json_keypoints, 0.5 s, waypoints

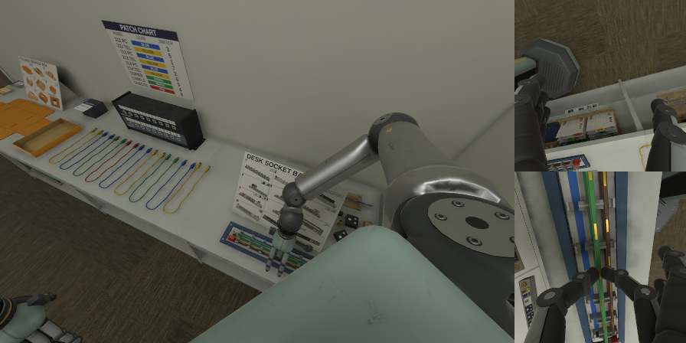R 297 -246 55, -7 9 -99, -58 81 11, 0, tips 0 -10 144, 23 77 145, 0 7 146, -23 78 145. L 401 382 210, -1 -1 -100, 96 26 -1, 126, tips 0 76 145, 23 -74 147, 0 -74 147, -23 -74 147. Base. Head -30 50. Camera 121 -38 840, 56 -32 -77, -50 -87 0
{"right": {"points": [305.3, -257.1, 174.3, 302.8, -254.3, 54.0, 291.3, -238.1, 56.2], "thumb": [0.0, -9.8, 144.3], "index": [23.0, 77.3, 145.5], "middle": [0.0, 7.0, 145.9], "ring": [-23.0, 78.3, 144.9]}, "left": {"points": [401.7, 383.6, 330.3, 471.4, 401.6, 209.7, 330.5, 363.0, 211.0], "thumb": [0.0, 75.7, 144.9], "index": [23.0, -74.0, 146.6], "middle": [0.0, -74.0, 146.6], "ring": [-23.0, -74.0, 146.6]}, "base": [0.0, 0.0, 0.000], "head": [-0.524, 0.871]}

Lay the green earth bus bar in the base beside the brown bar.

{"right": {"points": [304.1, -257.4, 170.0, 301.9, -254.2, 49.7, 290.3, -238.1, 52.0], "thumb": [0.0, 4.9, 137.1], "index": [23.0, 77.2, 145.5], "middle": [0.0, -14.6, 133.8], "ring": [-23.0, 79.0, 145.0]}, "left": {"points": [401.8, 383.6, 330.3, 471.4, 401.6, 209.6, 330.5, 363.0, 211.0], "index": [23.0, -74.1, 146.5], "middle": [0.0, -74.1, 146.5], "ring": [-23.0, -74.1, 146.5]}, "base": [0.1, 0.0, 0.001]}
